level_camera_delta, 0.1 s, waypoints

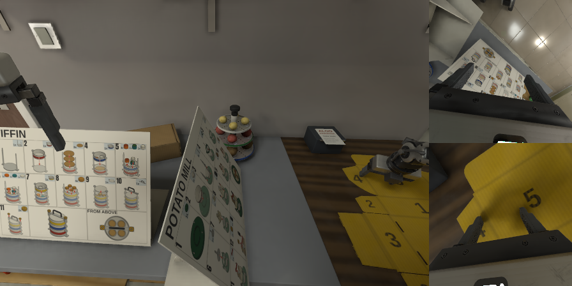R 582 502 484, 19 88 43, 91 0 -41, 80. L -292 168 210, 0 100 0, -91 0 -42, 110. Base. Head -25 36. Camera 521, 0 59 81, 100 0 0

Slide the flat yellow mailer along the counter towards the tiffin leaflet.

R450513492496498502501 L500500501 B500500500 E505496
